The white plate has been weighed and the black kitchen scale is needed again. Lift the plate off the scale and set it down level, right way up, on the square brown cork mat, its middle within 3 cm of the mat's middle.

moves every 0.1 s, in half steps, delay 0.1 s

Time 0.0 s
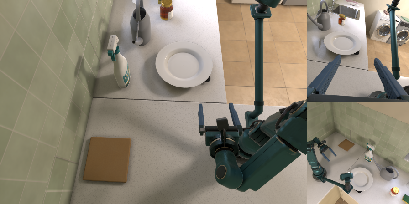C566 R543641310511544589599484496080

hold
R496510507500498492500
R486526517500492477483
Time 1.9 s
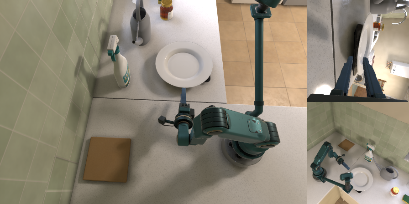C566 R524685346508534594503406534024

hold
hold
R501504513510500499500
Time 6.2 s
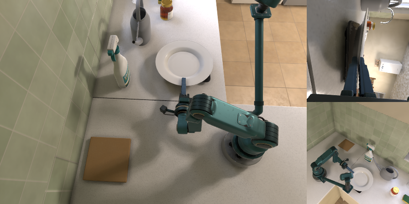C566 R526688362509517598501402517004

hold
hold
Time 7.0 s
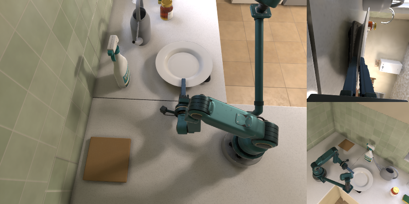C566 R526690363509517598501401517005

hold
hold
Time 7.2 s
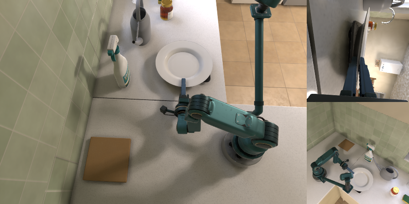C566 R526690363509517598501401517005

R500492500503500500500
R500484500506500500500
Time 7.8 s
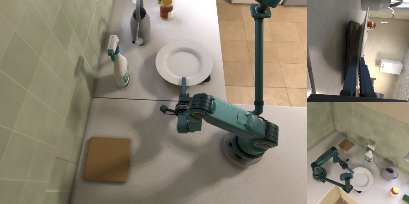C566 R526686364509517598502401517005

R500488500
hold
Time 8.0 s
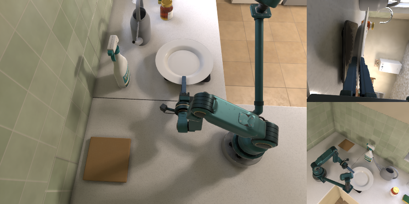C566 R526685363509516598501401516005

R500492500507500499500
hold
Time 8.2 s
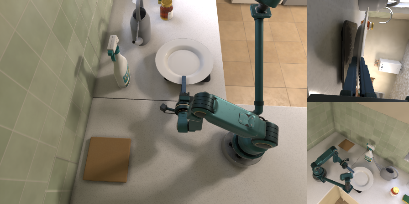C566 R526684363509516598501401516005

R500496500510500499500
hold
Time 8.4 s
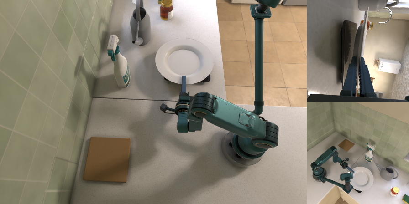C566 R526684363509515598501401515005

hold
hold
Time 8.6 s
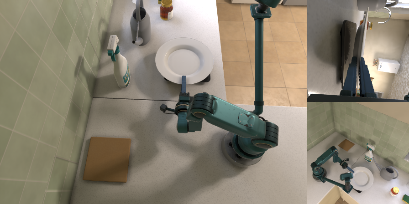C566 R526684363509514599501401514005

R497488483506496500500
R494482462506492500500
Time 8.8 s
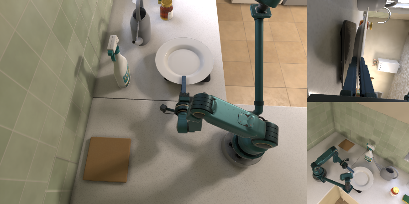C566 R526684363509514599501401514005

R487478435506486500500
R480480416506482500500
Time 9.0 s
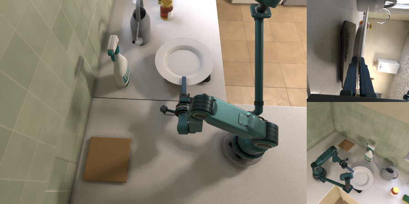C566 R526683360506514599501401514005

R476484398504476499500
R473486385504472499500
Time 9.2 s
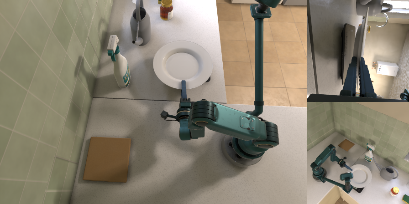C566 R523681350499514599500401514005

R468488378504468499500
R464490376506464500500
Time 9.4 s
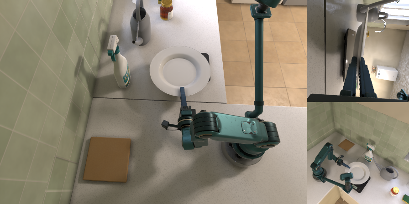C566 R522681342492514599498401514005

R461492376506460500500
R457494378506458500500
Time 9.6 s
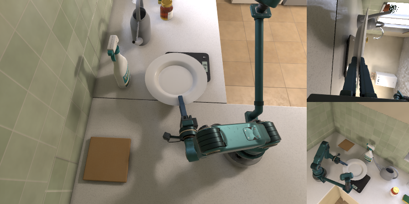C566 R519680332482514597497401514005

R456496382506456500500
R453496387504456501500
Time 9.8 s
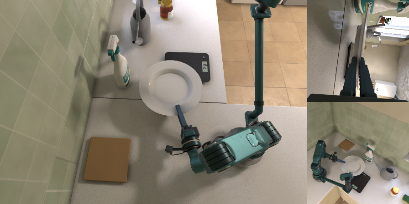C566 R515680321470514594495401513005

R451498394504456501500
R450498401504456501500
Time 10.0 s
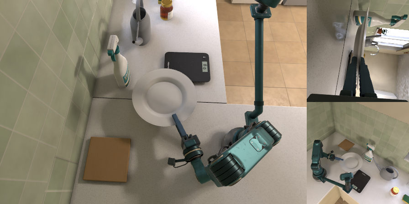C566 R511680312458514590493401512005

R447500407504456501500
R445500411504456501500
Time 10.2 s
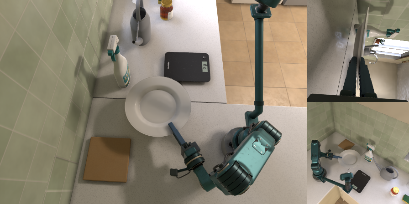C566 R506680301444514582491401511005

R442502417504456501500
R439502420504456501500
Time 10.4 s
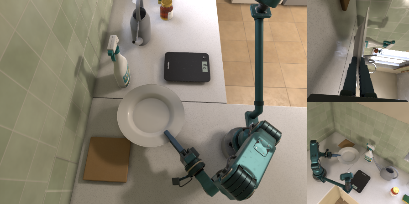C566 R501681294434514573489401510005

R438502424503456503500
R435504427503458503500
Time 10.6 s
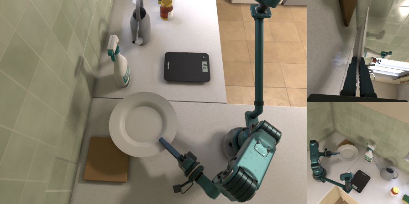C566 R497681289427515566488401508005

R431504428503458503500
R429506429503458503500
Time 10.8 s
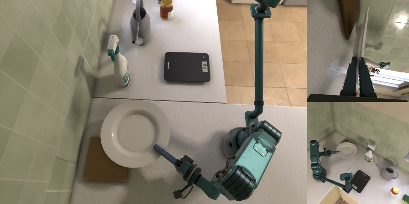C566 R490682281417515554486401506005

R433508436501462504500
R439510445501468504500
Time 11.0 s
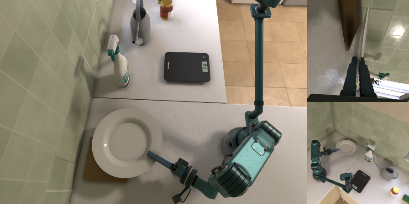C566 R485683277412515545485401505005

R451514458503476506500
R462516470503482506500
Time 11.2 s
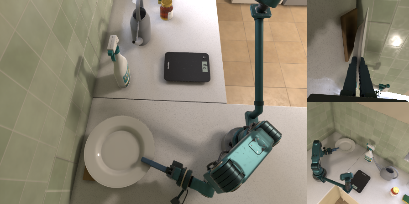C566 R479684271408515535485401504005

R479510484
R490504493501496504500
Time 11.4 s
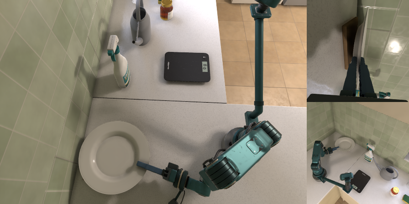C566 R477686270406515532485401503005

hold
R499496499500500506500
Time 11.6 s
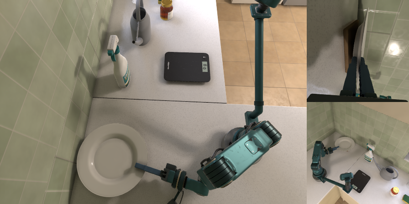C566 R477686269406515531485401503005

R500496500500500508500
hold
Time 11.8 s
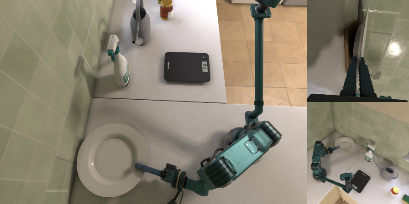C566 R477686269406515531485401503005

R499496501500500508500
hold
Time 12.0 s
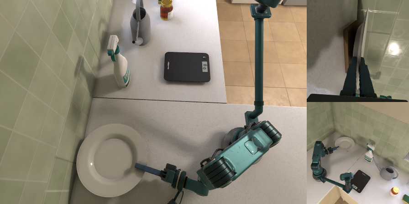C566 R477686269406514531486401503005

hold
R500496500
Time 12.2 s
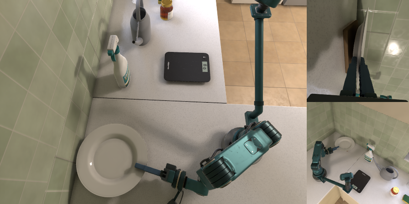C566 R476686269406514531487401504005

R496502499
R487514498500500503500
R483522500
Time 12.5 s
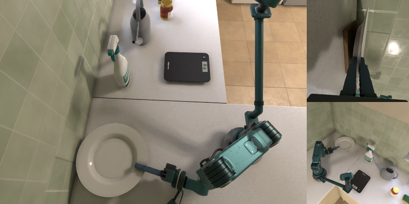C566 R476687269406514531487401504005

R487520501499500501500
R494514500
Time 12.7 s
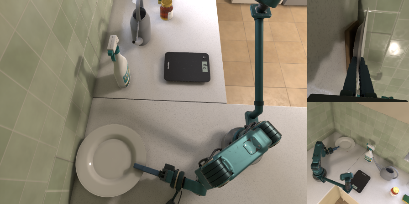C566 R474689269406515531486401504005

R499508499501500501500
R500506500
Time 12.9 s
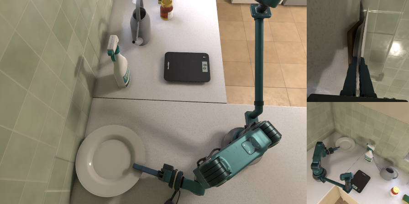C566 R474690269406515530485401505005

R500502500501500501500
hold
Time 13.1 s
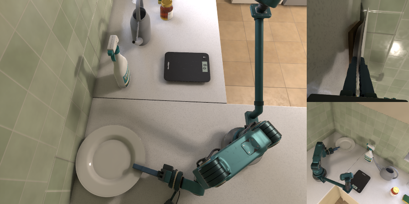C566 R474691269406515531486401504005

R500500500
hold
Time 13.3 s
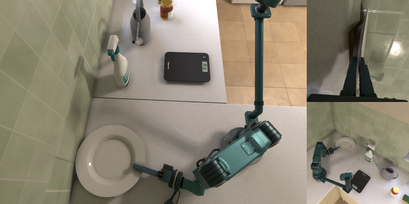C566 R474691269406515530486401505005

hold
R500502500499500496513
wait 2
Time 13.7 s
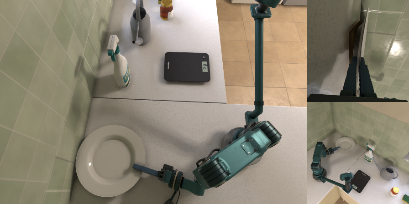C566 R474691269406516530485401505018

hold
R510498499
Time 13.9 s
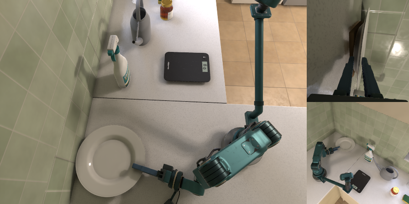C566 R474691269406517530484401505018

R524494493
R547490485
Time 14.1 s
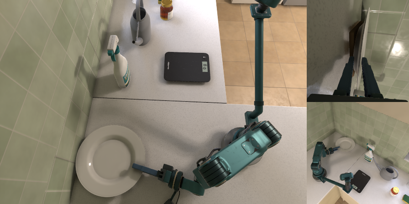C566 R475691269406517530484401505018

R567486477
R577480473497500491500
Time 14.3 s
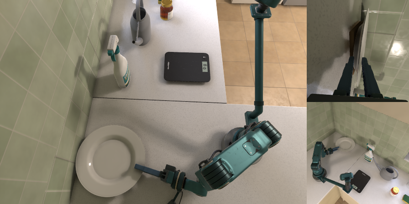C566 R479690268406517530484401505018

R574472476492500477500
R564460480488502464500
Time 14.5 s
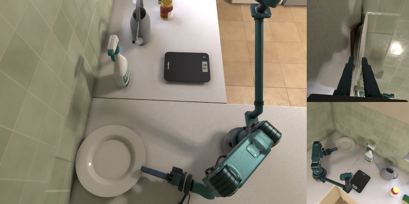C566 R486688265406519530482402506018

R554446484487502457500
R550436485487502457500
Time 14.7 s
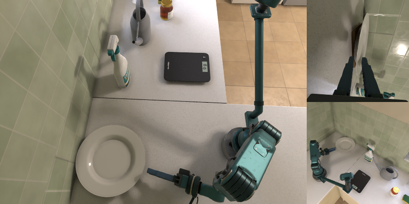C566 R492684263410533529468406510018

R547434485485500456500
R543446487487500460500
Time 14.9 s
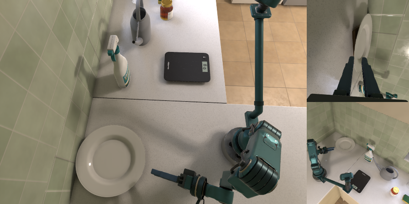C566 R496678262416546528457411514018

R528466489491498473500
hold
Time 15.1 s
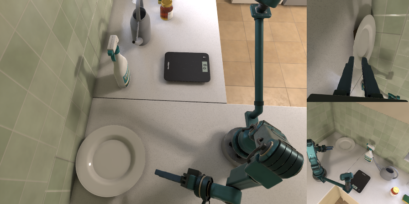C566 R499674261421555526447417517018

hold
hold
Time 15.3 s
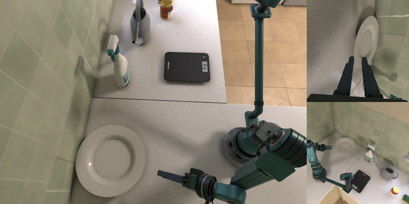C566 R500673261422557525446418518018

R500500500
hold
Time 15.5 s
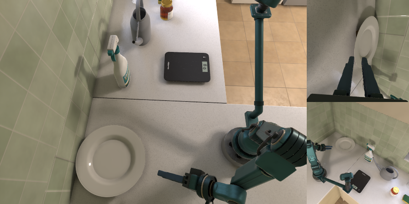C566 R500673261422557525446418517018

hold
hold
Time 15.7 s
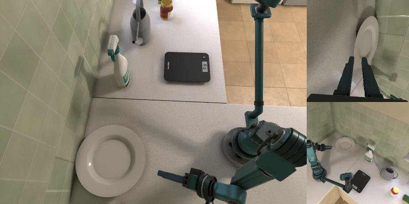C566 R500673261421557525446418517018

hold
hold
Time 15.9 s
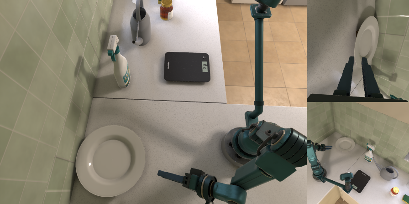C566 R500673261421557525446418517018

hold
hold
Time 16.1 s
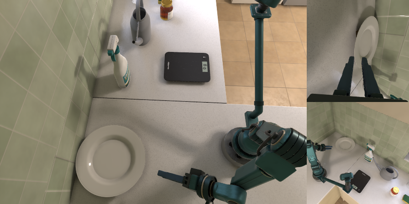C566 R500673261421557525446417517018

done
